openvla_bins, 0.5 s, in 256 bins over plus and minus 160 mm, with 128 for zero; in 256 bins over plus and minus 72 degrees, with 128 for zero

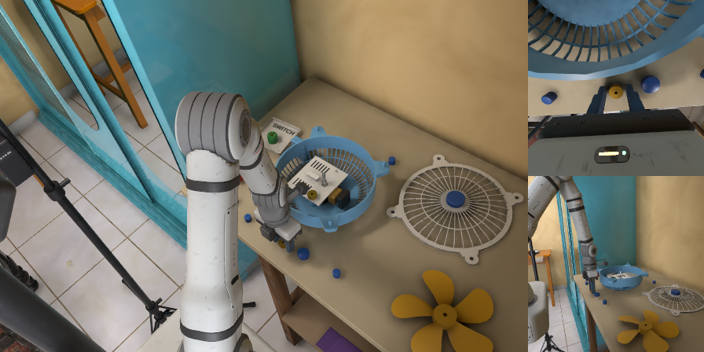R 48 167 1248, 16 60 78, 71 48 -51, 36. Camera 1095, -16 -61 -78

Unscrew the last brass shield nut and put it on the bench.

125 116 114 128 129 129 86
